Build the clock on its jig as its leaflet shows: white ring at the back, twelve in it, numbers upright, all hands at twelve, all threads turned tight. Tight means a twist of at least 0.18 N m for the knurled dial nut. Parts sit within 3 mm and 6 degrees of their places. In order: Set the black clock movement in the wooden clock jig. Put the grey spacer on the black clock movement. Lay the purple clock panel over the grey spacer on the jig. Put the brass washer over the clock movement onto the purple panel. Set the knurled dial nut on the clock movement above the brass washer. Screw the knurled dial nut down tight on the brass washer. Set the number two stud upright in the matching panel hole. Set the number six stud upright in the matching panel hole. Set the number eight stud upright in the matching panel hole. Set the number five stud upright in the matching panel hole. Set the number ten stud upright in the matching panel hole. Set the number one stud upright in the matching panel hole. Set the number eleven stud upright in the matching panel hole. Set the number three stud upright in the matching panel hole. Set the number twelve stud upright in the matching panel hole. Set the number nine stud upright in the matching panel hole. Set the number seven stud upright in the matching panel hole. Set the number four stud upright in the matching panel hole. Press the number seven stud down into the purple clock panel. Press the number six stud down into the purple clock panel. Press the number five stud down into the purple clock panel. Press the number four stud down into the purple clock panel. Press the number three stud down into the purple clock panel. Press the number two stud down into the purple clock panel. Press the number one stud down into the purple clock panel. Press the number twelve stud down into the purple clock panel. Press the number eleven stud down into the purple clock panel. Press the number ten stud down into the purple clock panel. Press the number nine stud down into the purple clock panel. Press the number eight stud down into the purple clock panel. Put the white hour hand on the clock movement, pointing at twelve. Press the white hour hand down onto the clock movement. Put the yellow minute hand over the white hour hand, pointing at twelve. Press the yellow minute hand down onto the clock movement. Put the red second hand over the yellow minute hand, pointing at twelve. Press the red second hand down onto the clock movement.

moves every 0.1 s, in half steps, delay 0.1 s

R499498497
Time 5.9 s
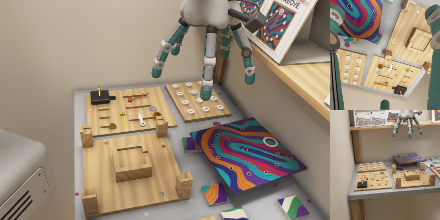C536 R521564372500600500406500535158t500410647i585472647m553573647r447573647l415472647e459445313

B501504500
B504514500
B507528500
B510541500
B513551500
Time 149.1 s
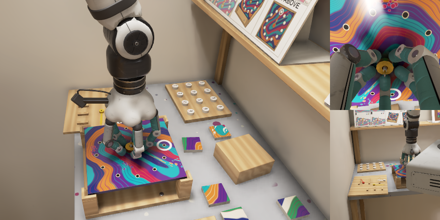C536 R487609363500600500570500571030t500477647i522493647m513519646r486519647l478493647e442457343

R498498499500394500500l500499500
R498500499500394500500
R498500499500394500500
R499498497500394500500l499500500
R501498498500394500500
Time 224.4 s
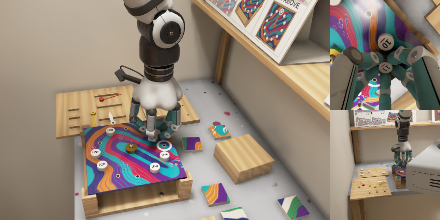C536 R500609376500600500600500509022t500480646i519494644m511515646r489515646l482494646e447463349

Rt500495501i502499502m502503501l497499501
hold
Rt500500501r499501501
R500492500t500503499i497501498m498497498r502496498l504501498
R499478502t500507497i492503496m495493496r505492496l508503496
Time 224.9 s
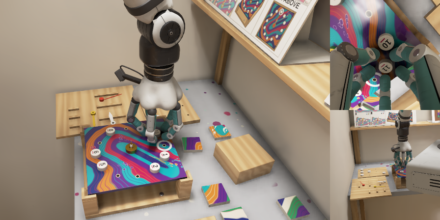C536 R500609376500600500600500509033t500474647i523492646m515520646r486519646l478493647e447463349

R502474523500496500500t500501500i500500501m500500501r499501500l498500500
R508478559500488500500i503499502m502503502r498504502
R514492588500482500500
R517510605500480500500
R519522610502480501500
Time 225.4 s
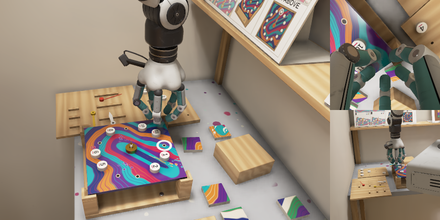C536 R503605390500600499598500519032t500476646i523492646m514519646r486519646l477493646e446464353

R518522612503480499500
R519522610501480498500
R517522610501478498500
R519522610503478499500
R519520610503478499500
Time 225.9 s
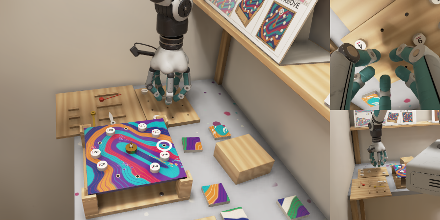C536 R508612421500600499593500538032t500476646i523492647m515520647r486520646l477493646e450480369

R516520607500480500500
R515520600500482500500
R513516581503486499500
R508510553503490499500
R504502529503494499500
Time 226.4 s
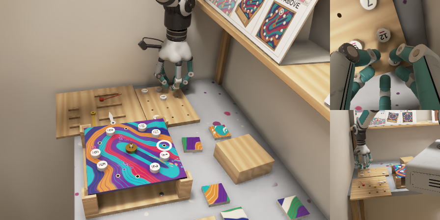C536 R512617447500600499585501552032t500476646i523492647m515520647r486520646l477493646e452502382

hold
R500498500
hold
hold
R499508497t500503500i497501500m498497500r501498500l502500500
R501520498t500502499i496501499m498497499r502497499l503500499
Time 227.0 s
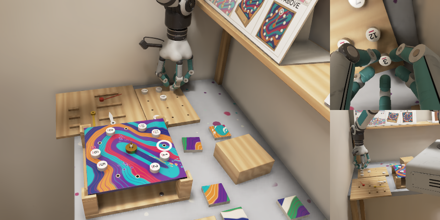C536 R513617449500600500584500554032t500476646i523492647m515520647r486520646l477493646e452505384

R501524498t500506497i491503496m494492496r506492496l509502496
R499520497t500501500i499500500m499499500r500499500l501500500
R499512497t500501500i497501499m498498499r501498499l502501500
Rt500505498i493503496m495494496r504494496l506502497
Ri491503496m495493496r505493496l508503496
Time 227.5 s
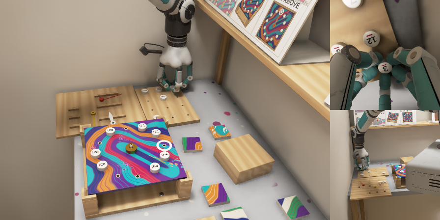C536 R513622449500600500584500554022t500480645i518494645m511515645r489515645l481494645e452509384

Ri494502497l506502497
Rt500501500i497501499m498497499r502498499l502501499
Rm499498499
R498498499t500500501i498501499m499499499r501499499l501501500
R498490499t500499501i499501500m499500500r501500500l499500501
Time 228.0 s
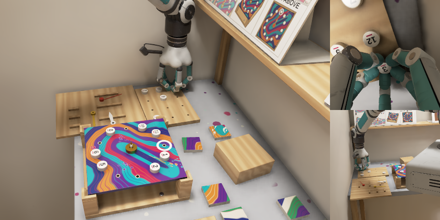C536 R513623449500600500584500554017t500483644i515495644m510513644r490513644l484495644e452509384

R499480497
R498468495r501499500l501500500
R495462487t500501499i498501499m499498499l502501499
R489464453r501498499
R482472416t500501500
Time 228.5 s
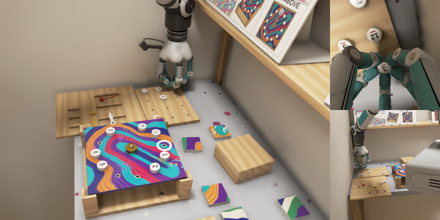C536 R513617448500600500584500554018t500482645i516495645m510514644r490514645l483494645e452504383

R477474390500502500500
R476474378
R473474374
R473476374497502501500
R473476374
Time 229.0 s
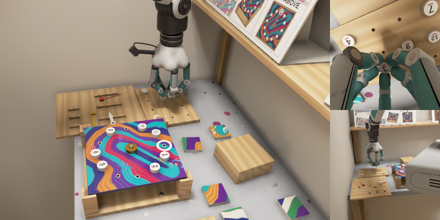C536 R507610420501600501585499553018t500482645i516495645m510513644r490513644l483495644e449479370

R473476374499502502500
R474476373499504502500t500501499
R474476373
R473476374498502499500
R473474374r502499500
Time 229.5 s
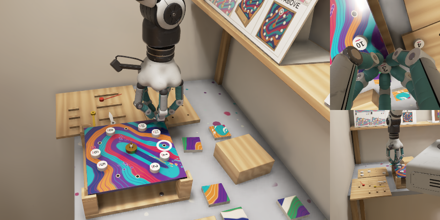C536 R500604386500600501586500551018t500482645i516495645m510513644r490513644l483495644e445463352

R473474374
R473478374499502502500
R475496384
R480518398497502501500r501498499
R486532431
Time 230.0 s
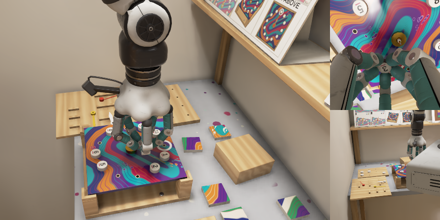C536 R493600354500600501587499550018t500482645i516495645m510513644r490514645l483495644e438453335

R494538471
R500526496
R500510500
Rl502500500
hold
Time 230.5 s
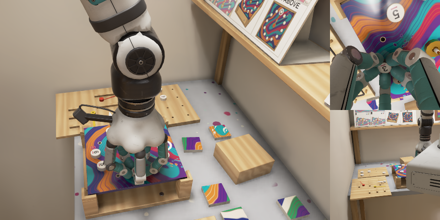C536 R491607345500600500587500549018t500482645i516495645m510513644r490513645l483495644e443455333

Rl502500499
hold
hold
R499498502t500501500
Rr502498498
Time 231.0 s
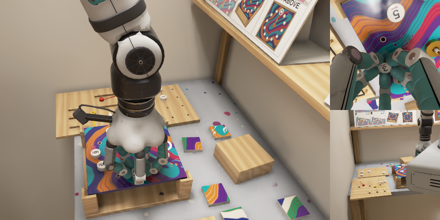C536 R491607344500600500587500549018t500482645i516495645m510513644r490513645l484494645e443455333

hold
hold
R503504499501506498500
R503510499500510500500r501499499
R501512498
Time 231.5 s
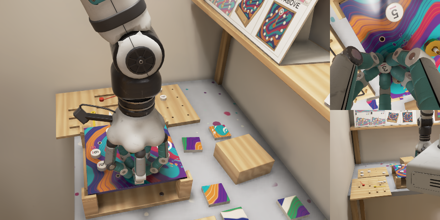C536 R492607345500600500588500548017t500482645i516494645m510513644r490513644l484494644e443455333

R500510500502502501500
hold
Rm499500500r501499500l500501500
R498500499
Rm499499500
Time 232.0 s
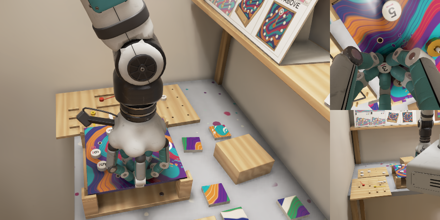C536 R492609345500600501589500545018t500482645i516494645m510513644r490513644l484494644e445457333

hold
Ri499500500m500499500r501500500
Rt500499500i501500500m500501500r500501500l500499500
Rm501501500r499501500l499499500
Rt500498500i501500500m501501500
Ri501500500m501501500r499501500l498500500
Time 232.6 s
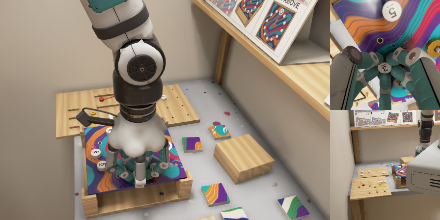C536 R492609345500600501589500545019t500482645i517494645m510514645r490514645l483494645e445457333

Rt500498500i502499500m501502500r498502500l498500500
Rt500498500
Rr499501500
hold
R498496499
R498482499
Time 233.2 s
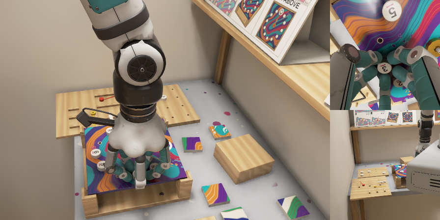C536 R492609345500600501589500545024t500479645i519493645m511516645r488516645l481494645e445457333

R500464504t500499501i502500501m501502501r499502501l499499501
R502446528500496500500t500498501i503499501m502503501r498503501l497499501
R504440557500492500500t500497501i504499501l497499501
R507466589500488500500t500498501m502502501r499502501l497499501
R509502613500486500500r499501501
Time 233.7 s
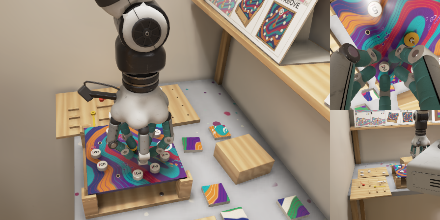C536 R493598353500600501588500548030t500477646i522493646m513518646r486519646l478493646e438452334

R510522624500484500500
R512524625500484500500
R510524624500484500500
R511524622503482499500
R511524622503482499500
